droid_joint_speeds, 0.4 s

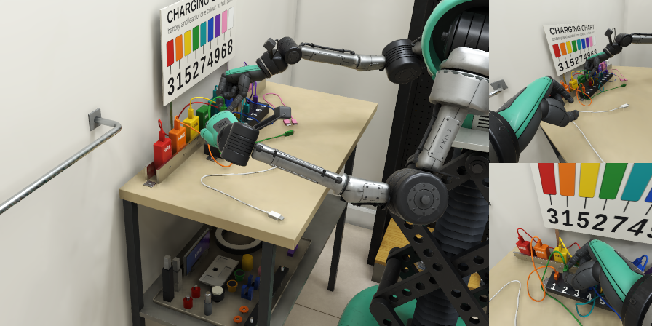R joints 39 12 -42 83 25 -49 55, 598 57 116, 10 59 -80, 100 -4 9, 3, tips 16 33 124, 16 58 125, 6 45 63, -10 43 55, -22 42 50. L joints 7 29 22 96 90 -82 -36, 456 304 162, 7 -62 -78, -79 45 -42, 8, tips 15 -31 125, 15 -64 125, 6 -44 74, -10 -40 66, -21 -39 60. Torso joints 309. Base. Camera 13 1311 744, 33 -80 -50, -91 -40 4

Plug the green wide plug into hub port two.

[-0.02, -0.03, -0.03, -0.30, 0.19, 0.35, -0.20, 1.00, -0.005, -0.007, 0.003, -0.003, 0.004, 0.002, 0.000, 0.000, 0.000, 0.000, 0.000, 0.000, 0.000, 0.000, 0.000, 0.00, 0.00, 0.00, 0.00, 0.00, 0.00, 0.00, 0.92, 0.000, 0.000, 0.000, 0.000, 0.000, 0.000, 0.000, 0.000, 0.000, 0.000, 0.000, 0.000, 0.000, 0.000, 0.000, 0.000, 0.000, 0.000, 0.000]
